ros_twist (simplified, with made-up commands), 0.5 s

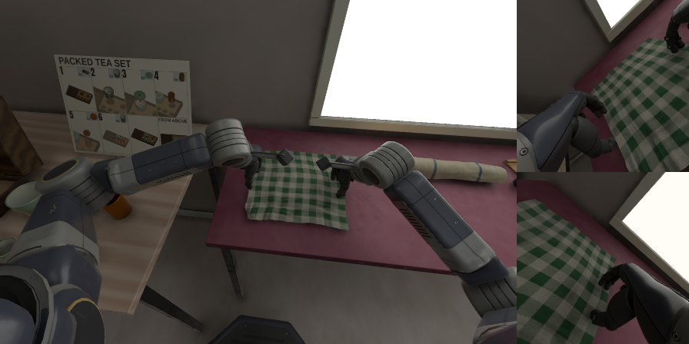R 523 -175 795, 1 0 -100, 100 0 1, 48, tips 15 15 124, 24 78 125, 6 78 125, -10 40 66, -21 39 60. L 494 72 832, -2 0 -100, -100 9 2, 47, tips 15 -16 124, 23 -78 125, 6 -78 126, -10 -40 66, -22 -39 60. Base. Camera 111 9 1284, 66 8 -74, 12 -99 0

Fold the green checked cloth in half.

right_twist: {linear: {x: 0.000, y: 0.000, z: 0.000}, angular: {x: 0.00, y: 0.00, z: 0.00}}
right_gripper: {position: 0.050}
right_thumb: {thumb_x: 0.000, thumb_y: 0.000, thumb_z: 0.002}
right_index: {index_x: 0.000, index_y: 0.000, index_z: 0.000}
right_middle: {middle_x: 0.000, middle_y: 0.002, middle_z: 0.001}
right_ring: {ring_x: 0.000, ring_y: 0.000, ring_z: 0.000}
right_little: {little_x: 0.000, little_y: 0.000, little_z: 0.000}
left_twist: {linear: {x: 0.039, y: -0.011, z: 0.000}, angular: {x: 0.00, y: -0.03, z: 0.15}}
left_gripper: {position: 0.047}
left_thumb: {thumb_x: 0.000, thumb_y: 0.000, thumb_z: 0.000}
left_index: {index_x: 0.000, index_y: 0.000, index_z: 0.000}
left_middle: {middle_x: 0.000, middle_y: 0.000, middle_z: 0.000}
left_ring: {ring_x: 0.000, ring_y: 0.000, ring_z: 0.000}
left_little: {little_x: 0.000, little_y: 0.000, little_z: 0.000}
cmd_vel: {linear: {x: 0.000, y: 0.000}, angular: {z: 0.000}}
